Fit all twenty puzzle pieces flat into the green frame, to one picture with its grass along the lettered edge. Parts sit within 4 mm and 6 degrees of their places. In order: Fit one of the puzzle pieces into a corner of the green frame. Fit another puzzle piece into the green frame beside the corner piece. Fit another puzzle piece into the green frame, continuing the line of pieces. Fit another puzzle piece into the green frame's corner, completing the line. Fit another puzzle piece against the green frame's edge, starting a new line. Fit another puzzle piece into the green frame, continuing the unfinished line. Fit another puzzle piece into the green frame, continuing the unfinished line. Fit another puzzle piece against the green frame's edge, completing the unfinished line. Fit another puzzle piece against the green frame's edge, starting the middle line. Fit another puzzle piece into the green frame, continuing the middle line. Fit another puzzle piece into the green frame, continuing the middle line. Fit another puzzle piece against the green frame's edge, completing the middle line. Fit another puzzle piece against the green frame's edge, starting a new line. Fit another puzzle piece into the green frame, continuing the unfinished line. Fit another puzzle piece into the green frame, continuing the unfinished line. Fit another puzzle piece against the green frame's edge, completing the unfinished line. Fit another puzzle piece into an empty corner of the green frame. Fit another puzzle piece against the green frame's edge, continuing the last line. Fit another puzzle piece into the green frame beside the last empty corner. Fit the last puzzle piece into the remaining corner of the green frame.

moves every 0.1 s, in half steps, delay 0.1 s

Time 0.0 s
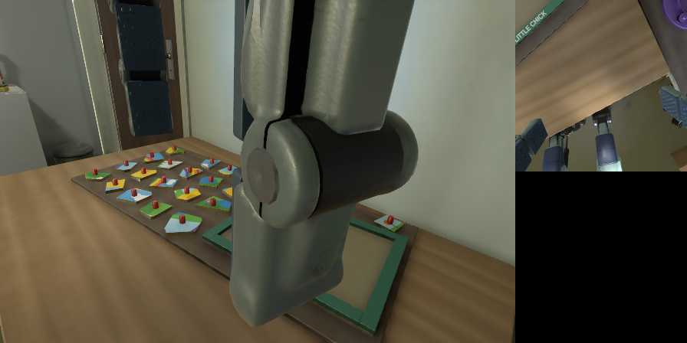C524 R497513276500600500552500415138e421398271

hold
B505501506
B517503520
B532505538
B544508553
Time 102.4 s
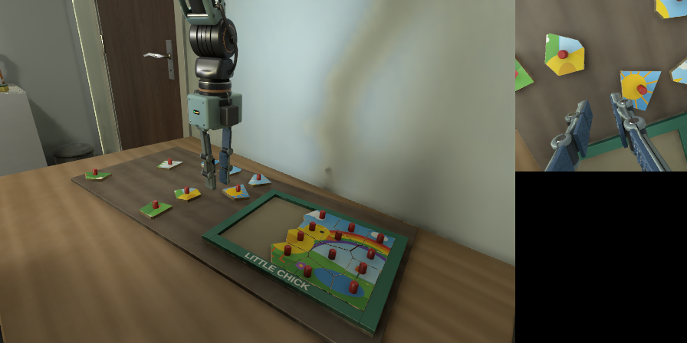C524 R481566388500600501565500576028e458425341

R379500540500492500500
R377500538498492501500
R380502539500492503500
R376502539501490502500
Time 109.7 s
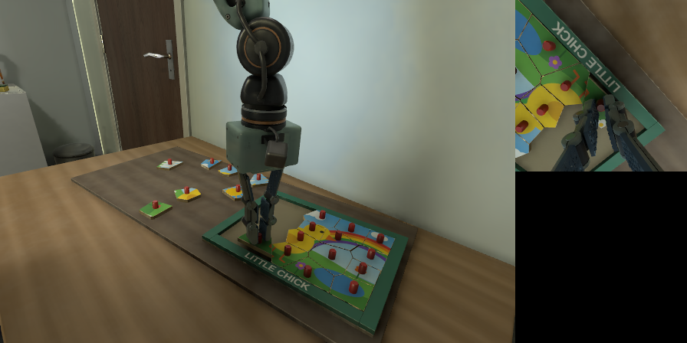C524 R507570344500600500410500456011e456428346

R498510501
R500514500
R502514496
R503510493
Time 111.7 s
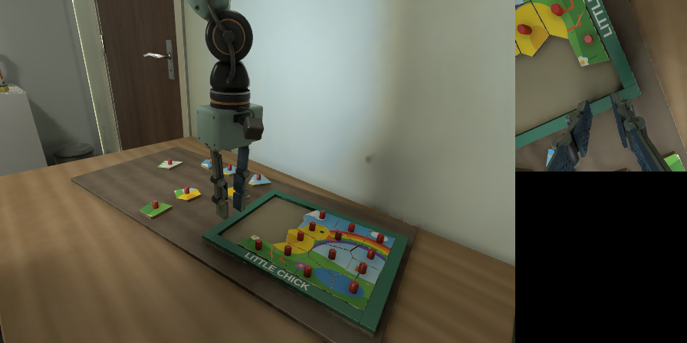C524 R491566362500600501432500426028e446423350

R416502599500442500500e440502533
R419504597500442500500
R421506593500446500500
R434510576501456502500
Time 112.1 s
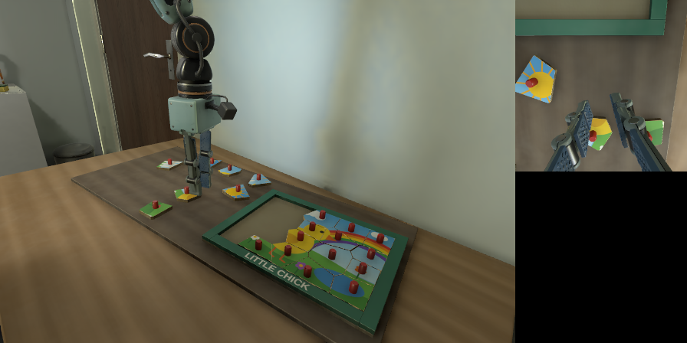C524 R471567386500600500475500403028e430424358

R454516553501470502500
R477516526500484500500
R491508511
R498502504503498500500
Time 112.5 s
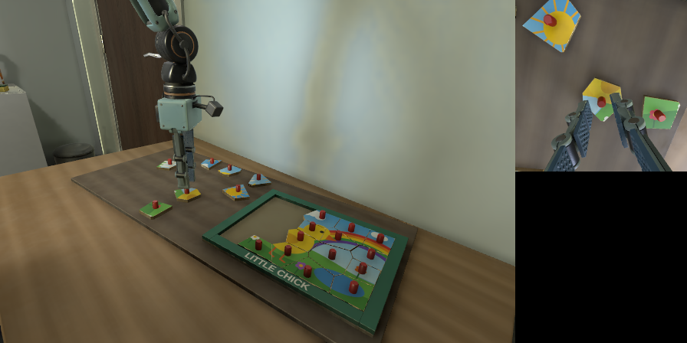C524 R464570393500600500490500401028e427426361

R502500499
hold
hold
R500510500
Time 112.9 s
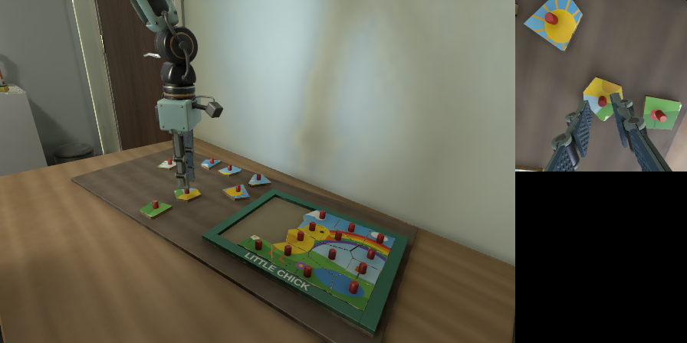C524 R464570393500600501490501400028e428426361

R500520500
R500522500
R500514500
R500508500
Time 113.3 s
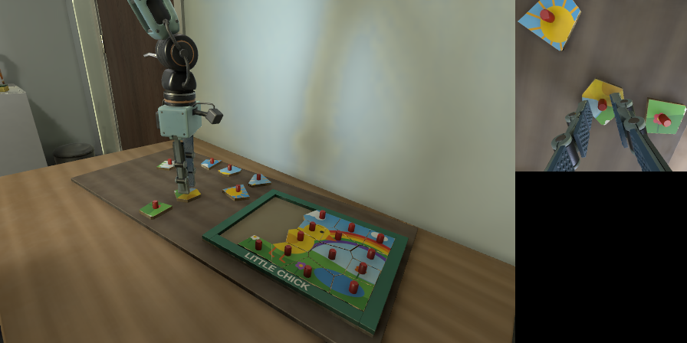C524 R464573393500600501490501400028e429428362

R500504500500500500472
hold
hold
hold
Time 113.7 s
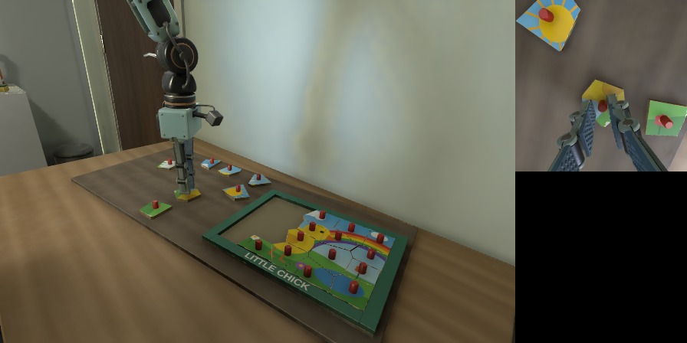C524 R464574393500600501490501400012e429429363

hold
hold
R500496500
R500478500
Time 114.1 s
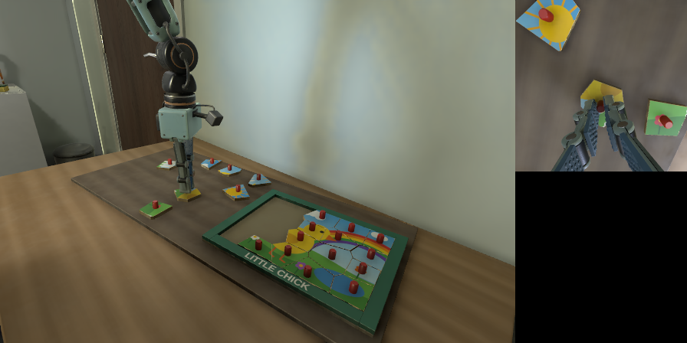C524 R464574393500600501490501400011e429429362

R503456498
R517452486500496500500
R536460472498490501500
R566476451498482501500
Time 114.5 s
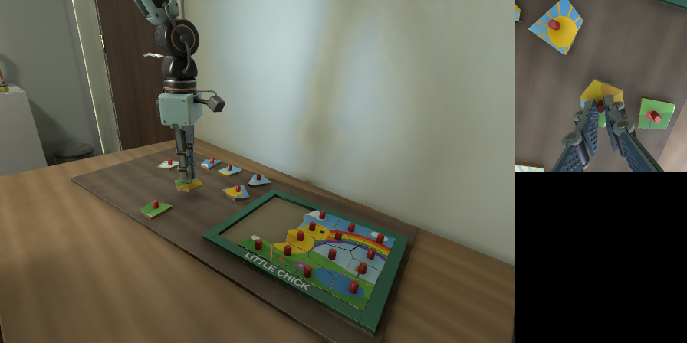C524 R467566391500600501492501400011e428424359

R587486433500474500500
R596494424500472500500
R595496427500472500500
R595500427499472498500
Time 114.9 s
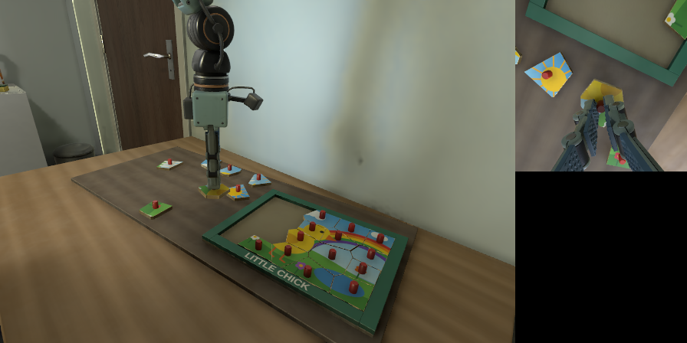C524 R488563375499600501514501401011e444421349

R597504426499472498500
R595506427499474498500
R587508433499476498500
R564512449500482497500
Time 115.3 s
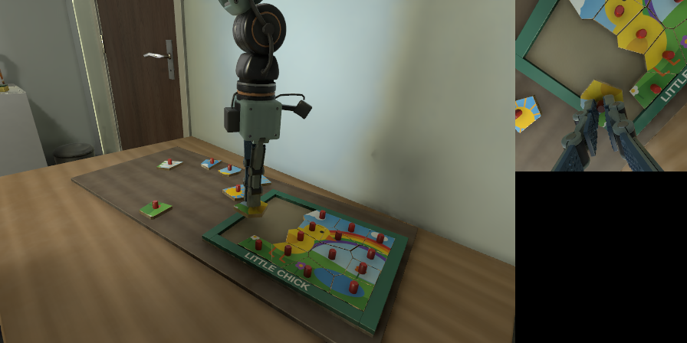C524 R508564360500600500533500406011e459424340

R540516469502490499500
R520522486499494498500
R507526495
R498518501
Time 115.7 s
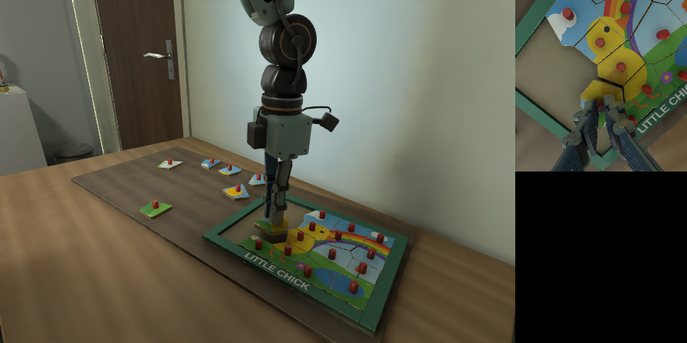C524 R514568356500600500538500408011e464427337

hold
hold
hold
R500500500501500502500
hold
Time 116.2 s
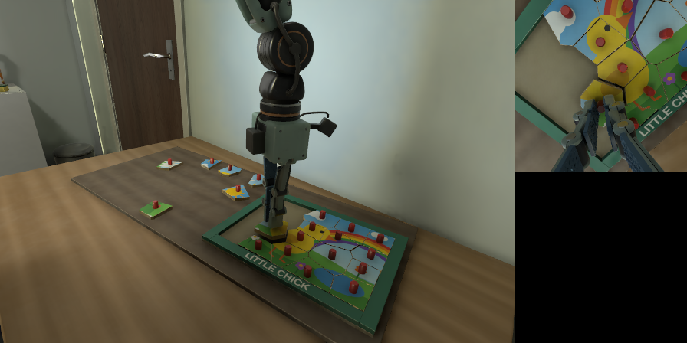C524 R514569356500600500538500408011e465428338

hold
R501502502
R503504500
R502508499
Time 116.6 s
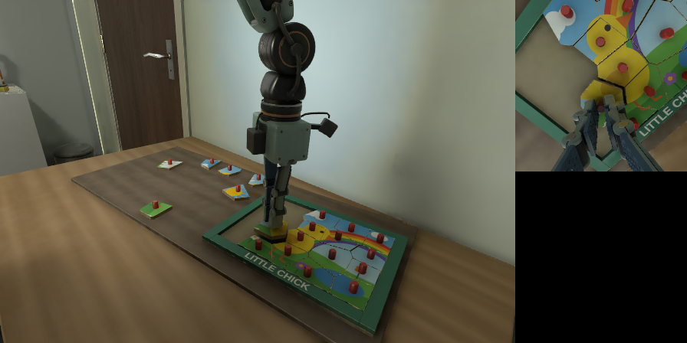C524 R514570356500600501538501408011e465428338

R500512500
R500514497
R501512494
R501506494
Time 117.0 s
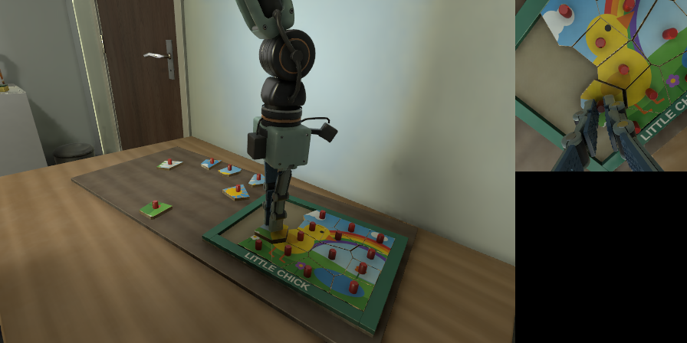C524 R514572355500600501538501408011e467430338

hold
hold
hold
R500502500500500500517
hold
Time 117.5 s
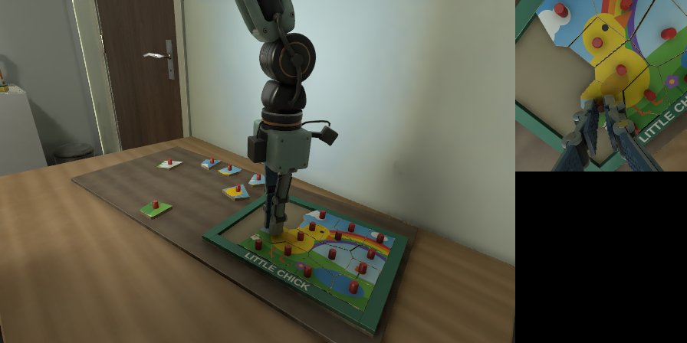C524 R514573355500600501538501408011e467430338

hold
hold
hold
hold
R500488500
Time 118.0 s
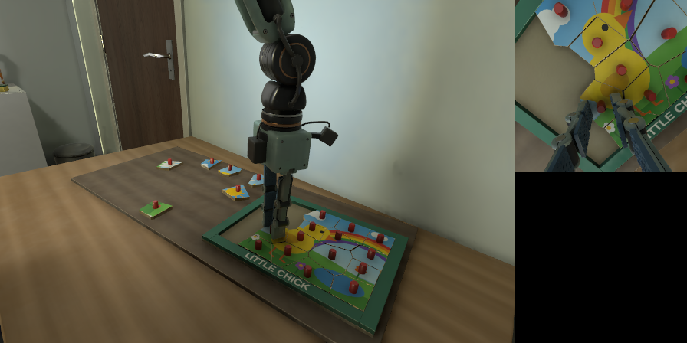C524 R514573355500600501538501408028e467430338

R501468502
R495466513500504500500
R486480532500508500500e475494523
R478494562500516500500
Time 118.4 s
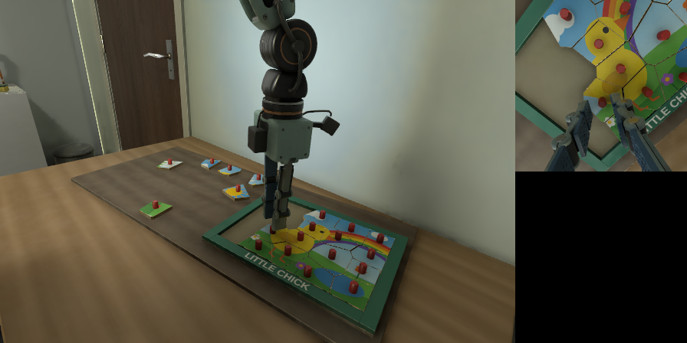C524 R513567357500600501536501407028e463427339

R467496595500526500500
R459494618500532500500
R455494623500532500500
R454498621500532500500
